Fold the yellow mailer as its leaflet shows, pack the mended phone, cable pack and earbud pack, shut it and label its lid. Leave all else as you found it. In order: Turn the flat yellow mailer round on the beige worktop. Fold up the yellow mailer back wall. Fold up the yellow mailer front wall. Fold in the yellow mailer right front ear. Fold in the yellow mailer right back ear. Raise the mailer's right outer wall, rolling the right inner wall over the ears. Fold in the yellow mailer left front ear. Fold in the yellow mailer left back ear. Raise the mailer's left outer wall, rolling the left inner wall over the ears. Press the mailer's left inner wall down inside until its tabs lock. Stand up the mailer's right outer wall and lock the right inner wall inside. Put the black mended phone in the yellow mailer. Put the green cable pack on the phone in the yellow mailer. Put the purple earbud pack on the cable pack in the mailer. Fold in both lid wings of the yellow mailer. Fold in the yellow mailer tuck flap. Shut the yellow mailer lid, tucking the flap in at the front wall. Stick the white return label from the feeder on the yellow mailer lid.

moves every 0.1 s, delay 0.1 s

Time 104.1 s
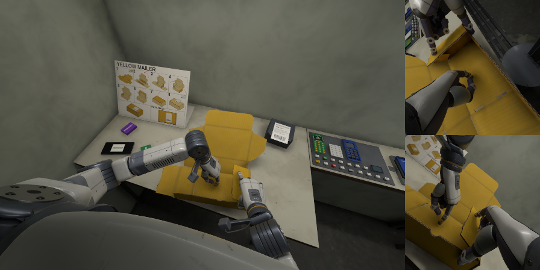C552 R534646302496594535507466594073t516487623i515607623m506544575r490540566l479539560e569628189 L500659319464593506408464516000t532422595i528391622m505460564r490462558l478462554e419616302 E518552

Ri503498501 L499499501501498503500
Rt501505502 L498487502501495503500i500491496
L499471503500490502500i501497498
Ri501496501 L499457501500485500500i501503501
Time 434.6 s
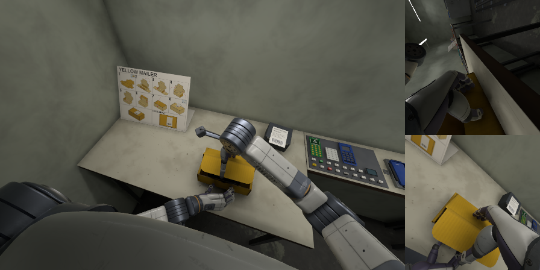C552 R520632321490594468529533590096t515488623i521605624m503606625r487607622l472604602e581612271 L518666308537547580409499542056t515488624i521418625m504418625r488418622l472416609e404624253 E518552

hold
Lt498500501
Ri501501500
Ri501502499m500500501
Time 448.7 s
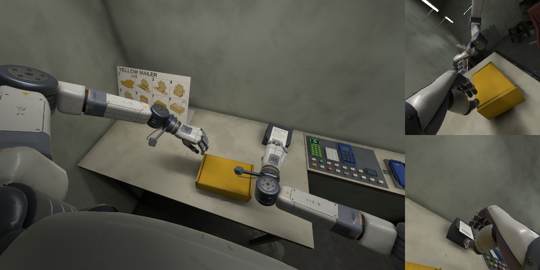C552 R571643342531573561532431565032t515523624i521569625m504570626r487570622l473572609e614601250 L496639339534594490410535526010t515465624i521441625m504441625r488440622l472438610e400555326 E518552

R529522509501500500500t500499500i500501500m500500501e504497495
R515512503m500501500
R503503501m500501500
hold
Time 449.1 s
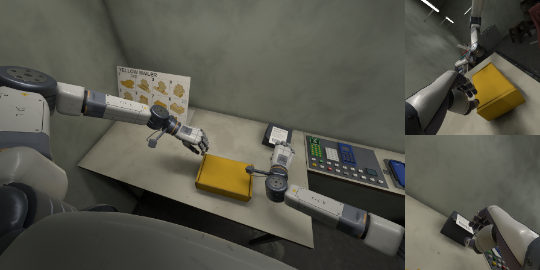C552 R583651346531572562533430564030t515525624i521569625m504569625r487570622l473572609e616600249 L497639338534593490410536526010t515465624i521441625m504441625r488440622l472438610e399555326 E518552

hold
hold
hold
R505508509
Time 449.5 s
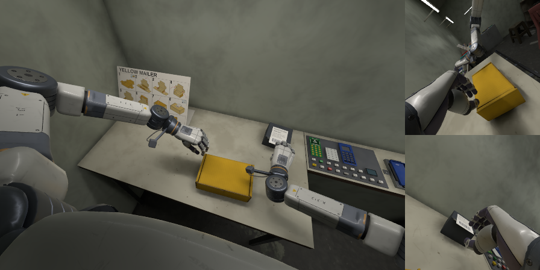C552 R583651346531572562533430564031t515524624i521569625m504569625r487570622l473572609e616600249 L497639338534593490410536526010t515465624i521441625m504441625r488440622l472438610e399555326 E518552

R509515518
R510514521
R509507518
R508502515
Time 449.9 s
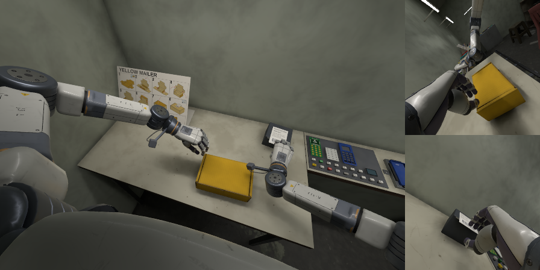C552 R586656353531572562532431564031t515524624i521569625m504569625r487570622l473572609e613601252 L497639338534593490410536526010t515465624i521441625m504441625r488440622l472438610e399555326 E518552

R507500513
R506500513
R506500513e499496508
R504500508
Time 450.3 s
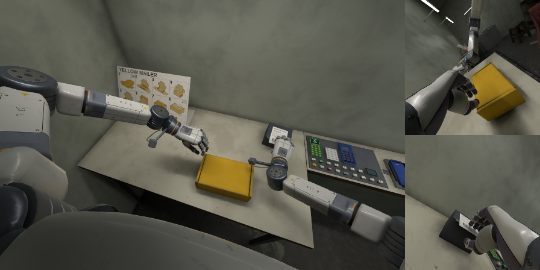C552 R589656359531572562533431564031t515524624i521569625m504569625r487570622l473572609e612601255 L497639338534593490410536526010t515465624i521441625m504441625r488440622l472438610e399555326 E518552

R502500503
hold
hold
hold
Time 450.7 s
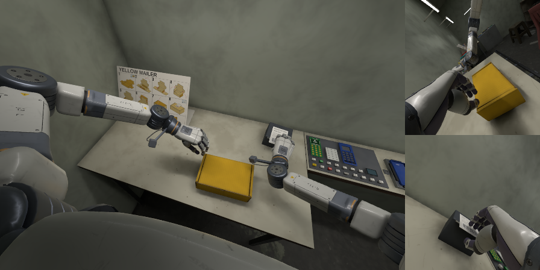C552 R590656360531572562532430564031t515524624i521569625m504569625r487570622l473572609e612600256 L497639338534593490410536526010t515465624i521441625m504441625r488440622l472438610e399555326 E518552

Rt500504500i500495500m500495500r500494500l500495500
hold
Rt500504500i500495500m500495500r500494500l500495500
Rt500504500i500495500m500495500r500494500l500495500
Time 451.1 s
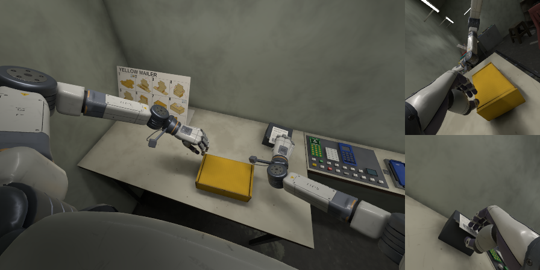C552 R590656360531572562532431564022t515528624i521565625m504565625r487564622l473567609e612600255 L497639338534593490410536526010t515465624i521441625m504441625r488440622l472438610e399555326 E518552

Ri500495500m500495500r500494500l500495500
Rt500504500i500495500m500495500r500494500l500495500
Rt500504500i500495500m500494500r500494500l500495500
Rt500504500i500495500m500499500r500494500l500495500
